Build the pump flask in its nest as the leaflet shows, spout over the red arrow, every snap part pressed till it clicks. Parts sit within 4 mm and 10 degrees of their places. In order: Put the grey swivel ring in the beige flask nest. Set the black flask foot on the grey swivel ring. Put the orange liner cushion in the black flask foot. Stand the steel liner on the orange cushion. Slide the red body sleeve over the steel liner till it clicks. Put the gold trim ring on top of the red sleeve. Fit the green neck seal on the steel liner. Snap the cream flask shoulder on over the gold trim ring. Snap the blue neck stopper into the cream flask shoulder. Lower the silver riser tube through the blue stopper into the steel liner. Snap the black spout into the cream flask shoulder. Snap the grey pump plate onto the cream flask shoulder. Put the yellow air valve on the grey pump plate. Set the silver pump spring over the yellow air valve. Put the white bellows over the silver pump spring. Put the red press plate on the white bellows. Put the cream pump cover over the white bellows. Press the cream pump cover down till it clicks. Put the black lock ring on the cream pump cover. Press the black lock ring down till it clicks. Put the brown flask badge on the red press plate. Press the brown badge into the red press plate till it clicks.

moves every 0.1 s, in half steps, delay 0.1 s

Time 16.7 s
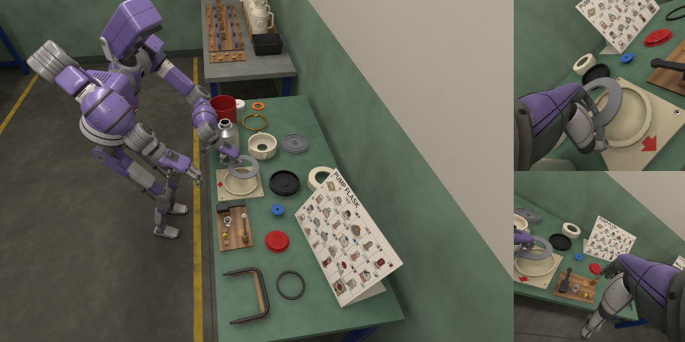C548 R434701421500600500599500488096t515488623i521606624m504606625r487607622e360602439 L468761486498600500401498510013t517473607i517435609m506455563r490457556e426714565

L488550477e500492478
L496530493500502500500e500496493
L499512498
L500500500
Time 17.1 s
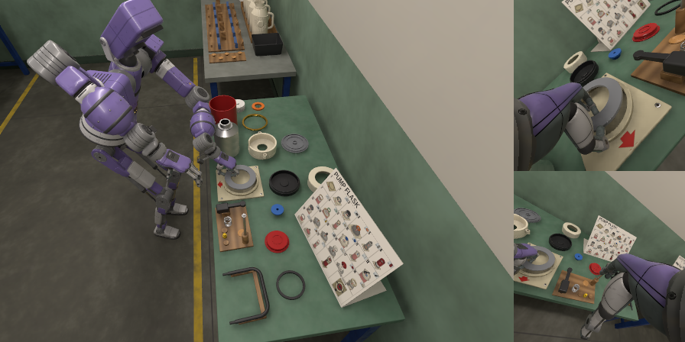C548 R434701421500600500599500488096t515488623i521606624m504606625r487607622e360602440 L465769481498600501401498512013t517473607i517435609m506455563r490457556e426711558

L500500500498500501500
hold
Li503513493
hold
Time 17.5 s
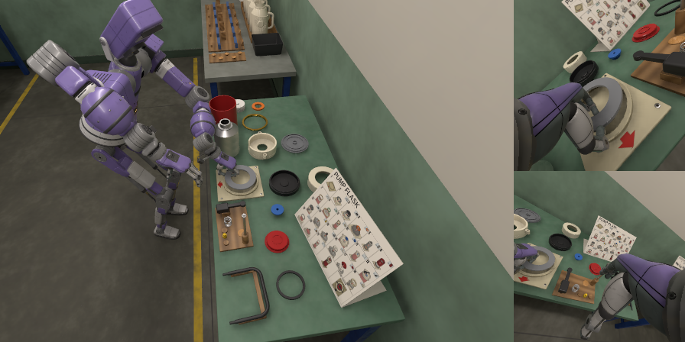C548 R434701421500600500599500488096t515488623i521606624m504606625r487607622e360602439 L465769481498600500401498512013t517473607i517435609m506455563r490457556e426711559

hold
L500502500
L500506500499500503500e506496501
L501510502499500506500e508492502
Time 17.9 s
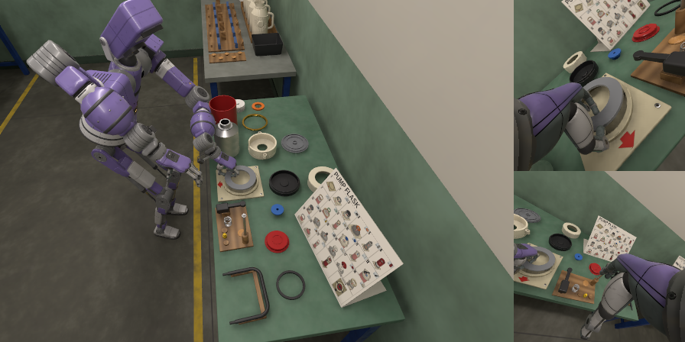C548 R434701421500600500599500488096t515488623i521606624m504606625r487607622e360602439 L465770481497600500401497512013t517473607i519435609m506455563r490457556e426711559

L502510503499500506500e507492503
L501510502498500504500e504494502
L500512500
L502510499
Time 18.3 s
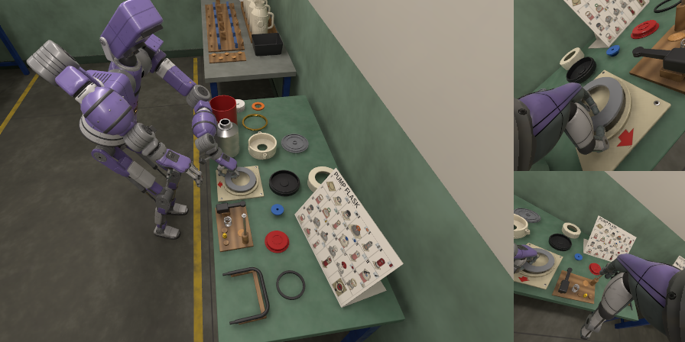C548 R434701421500600500599500488096t515488623i521606624m504606625r487607622e360602440 L465772482494600498401494512013t517473607i519435609m506455563r490457556e428710559

L500510500
L500512500
L500512500
L500510500
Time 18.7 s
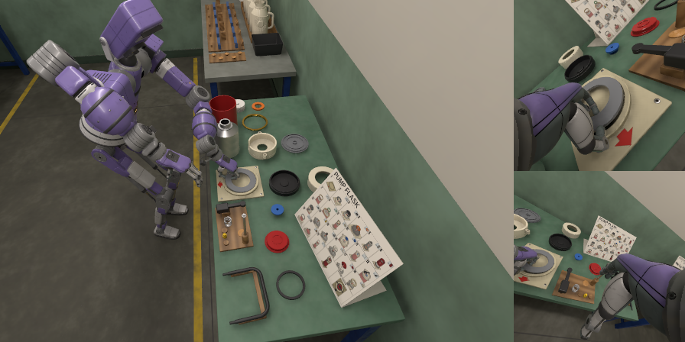C548 R434701421500600500599500488096t515488623i521606624m504606625r487607622e360602439 L465775481494600498401494512013t517473607i519435609m506455563r490457556e427711559

L500510500t501490496
L500508500
hold
L500500500
hold
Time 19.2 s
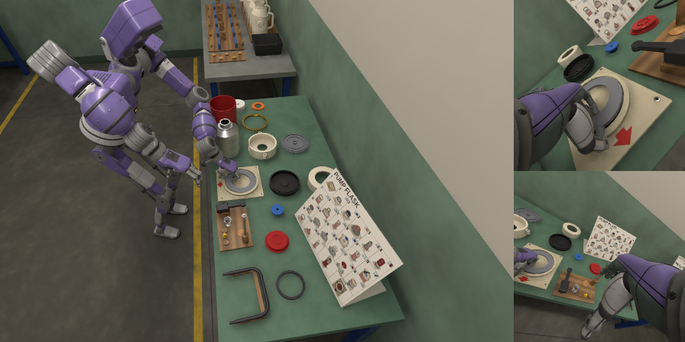C548 R434701421500600500599500488096t515488623i521606624m504606625r487607622e360602439 L466776481494600498401494512013t517473607i519435608m506455563r490457556e426711558

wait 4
Lt501494498i501508496
Lt500499500i500502500
Lt500501500i500499500
Lt500502500i500498500
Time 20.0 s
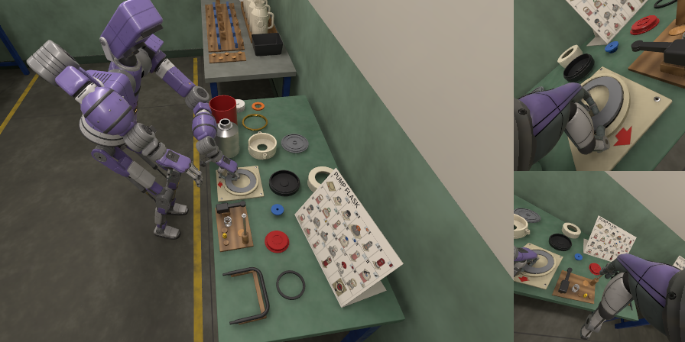C548 R434701421500600500599500488096t515488623i521606624m504606625r487607622e360602439 L466776481494600498401494512013t517473607i519435609m506455563r490457556e426711558

Lt500503500i500498499
Lt500503500i500498499
Lt499507500i499493500m500501503r500501503
Lt499507500i499494500m500501507r500501505
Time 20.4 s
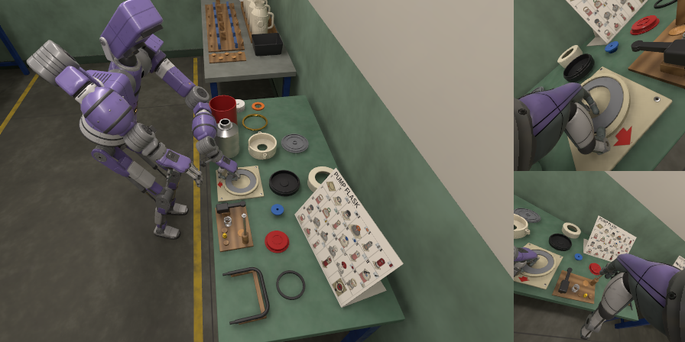C548 R434701421500600500599500488096t515488623i521606624m504606625r487607622e360602439 L466776481494600498401494512018t517476607i518432608m506455563r490457556e426711558

Lt499506500i499496500m500502507r500501505
Li499499499m500500506r500501505
Lt500501499m500500504r500501504
Lt501500499m500499503r500501504
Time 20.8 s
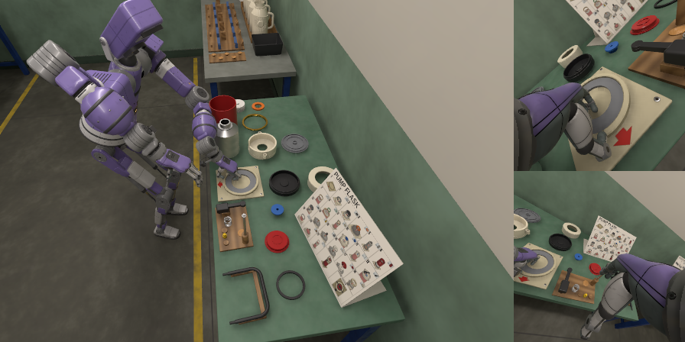C548 R434701421500600500599500488096t515488623i521606624m504606625r487607622e360602439 L466776481494600498401494512027t516483607i517426608m506457571r490458562e426711558

Lm500500502
Lt501499500
Lt500499500
L500492500
L501472502501500502500t499498500
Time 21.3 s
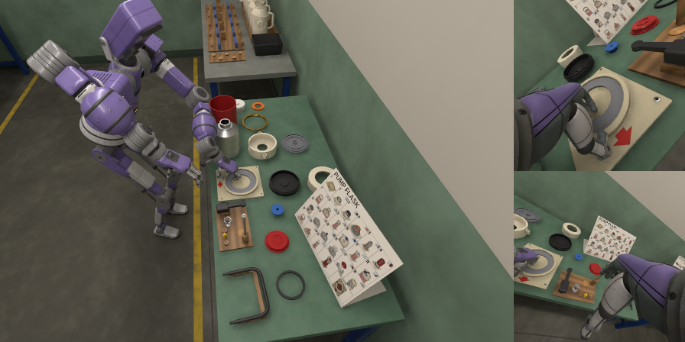C548 R434701421500600500599500488096t515488623i521606624m504606625r487607622e360602439 L466776481494600498401494512026t517482606i517426607m506457574r490459566e426711558

L509448506502502506500e526474514
L520426520501502513500e544452524
L532414536503502519500t500499500e543452534
L543420553504504521500
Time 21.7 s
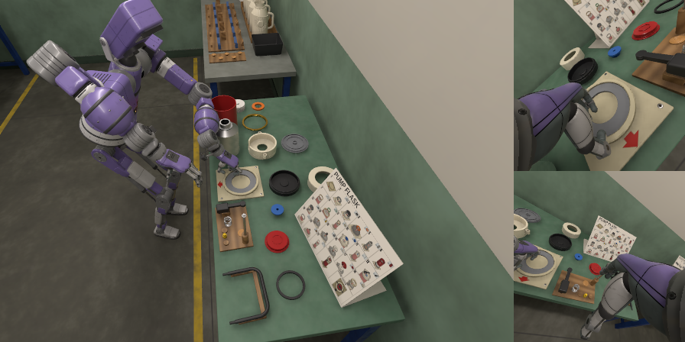C548 R434701421500600500599500488096t515488623i521606624m504606625r487607622e360602440 L467766484489599499401489513024t516480606i517426607m506457574r490459566e432706561

L553432568504504521500
L557444578503502519500
L559452586504502517500
L557464589504502514500
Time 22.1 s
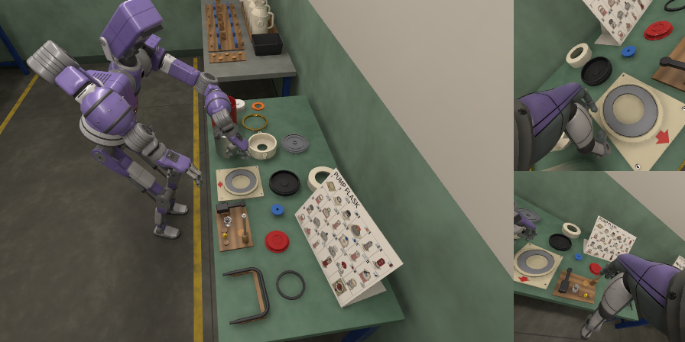C548 R434701421500600500599500488096t515488623i521606624m504606625r487607622e360602439 L477750498474597501404474514023t516480606i517426607m506457574r490459566e438698572

L556470595503500512500
L552476597502498511500e511474559
L549482599503498508500
L548484602502498506500
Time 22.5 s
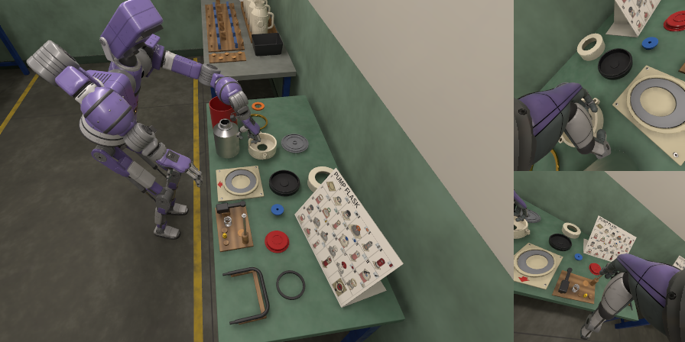C548 R434701421500600500599500488096t515488623i521606624m504606625r487607622e360602439 L488743518465594503407465514023t516480606i517426607m506457574r490459566e441693584

L543488601502498506500
L542492604
L539496606501496502500
L533498604500494500500
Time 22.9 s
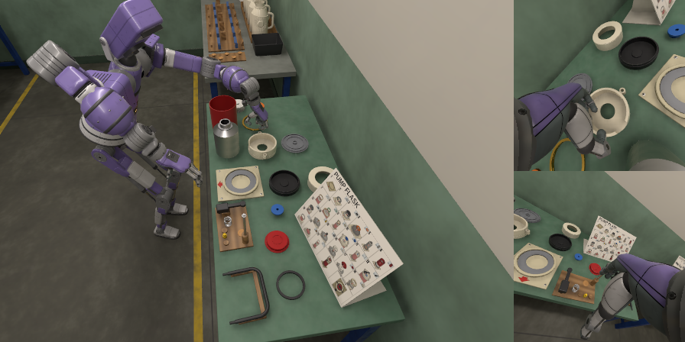C548 R434701421500600500599500488096t515488623i521606624m504606625r487607622e360602439 L498740541462592504409462513023t516480606i517426607m506457574r490459566e441690597

L531502608501494497500e488488560
L526506609502494496500
L525506610501494494500
L520510610500494493500
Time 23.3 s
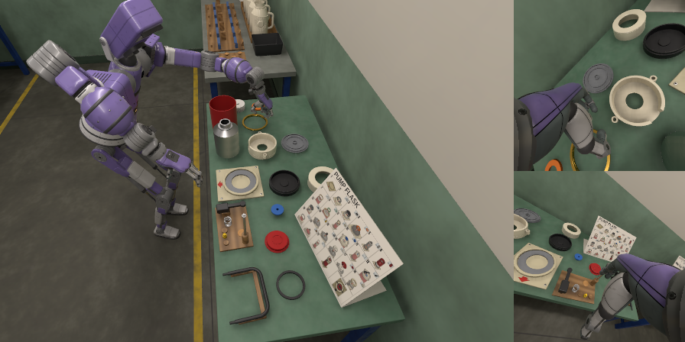C548 R434701421500600500599500488096t515488623i521606624m504606625r487607622e360602439 L504741564463593502408463508023t516480606i517426607m506457574r490459566e438688609

L516512611501492490500
L511514611500492488500
L506516607499492487500
L503518609499490484500
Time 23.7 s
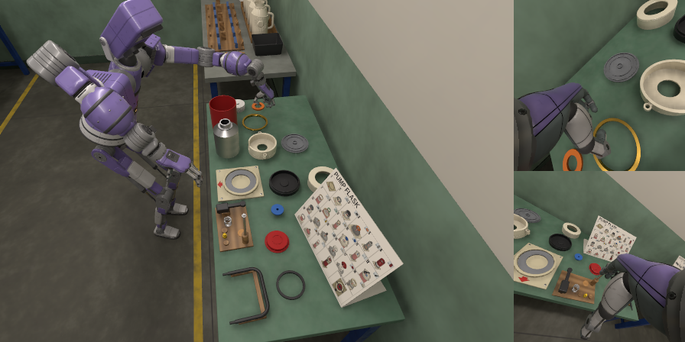C548 R434701421500600500599500488096t515488623i521606624m504606625r487607622e360602439 L508744592470595500405470503023t516480606i517426607m506457574r490459566e429689625

L499520610501490483500e454496562
L491522610503490482500
L488524607502488480500
L483526608500488478500
